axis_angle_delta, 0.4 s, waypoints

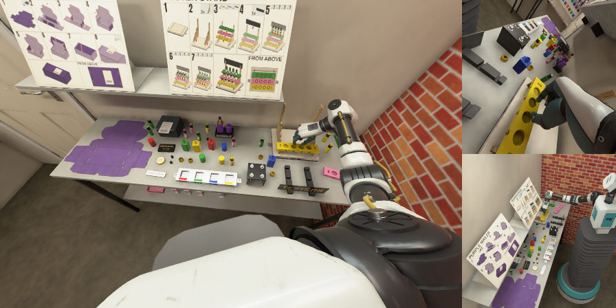R 457 -479 94, 12 0 -99, 32 95 4, 13, tips 15 27 124, 15 66 126, 6 43 74, -10 40 66, -21 40 59. Base. Head -14 55. Camera 62 -24 711, 55 -14 -82, -24 -97 0

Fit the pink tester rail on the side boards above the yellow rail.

position: -0.1 -0.2 0.2; rotation: 0.08 0.07 -0.99 1.5; gripper: 1.3; thumb: 0.0 -0.2 0.0; index: 0.0 0.2 0.0; middle: 0.0 0.0 0.0; ring: 0.0 0.0 -0.1; little: 0.0 -0.1 0.1
base: 0.0 0.0 0.0
